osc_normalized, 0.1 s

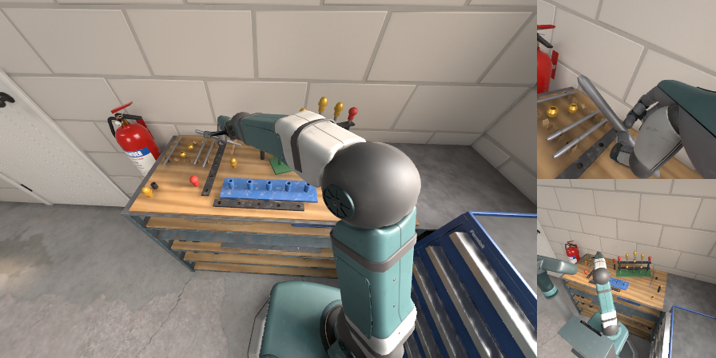R 526 496 180, 10 46 -88, 88 38 29, 2, tips 19 34 107, 19 56 108, 6 45 62. Base. Head 13 49. Camera 16 190 595, 64 14 -75, 22 -98 0

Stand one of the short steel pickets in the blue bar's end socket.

[-0.048, -0.025, 0.013, 0.093, 0.038, -0.040, 1.00, 0.000, 0.000, 0.000, 0.000, 0.000, 0.000, 0.000, 0.000, 0.000, 0.000, 0.000, 0.000, 0.000, 0.000]
